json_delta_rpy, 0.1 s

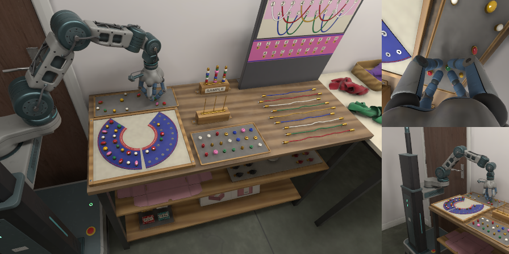R 252 -584 46, 0 0 -100, 93 -38 0, 22, tips 0 -21 158, 21 0 157, 0 20 157, -21 0 158. Base. Camera -612 -480 787, 63 -23 -74, -26 -96 7

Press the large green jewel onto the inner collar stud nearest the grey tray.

{"arm": {"position": {"x": 1.1, "y": -0.1, "z": -1.0}, "rotation": {"roll": 0.0, "pitch": 0.0, "yaw": 0.7}}}
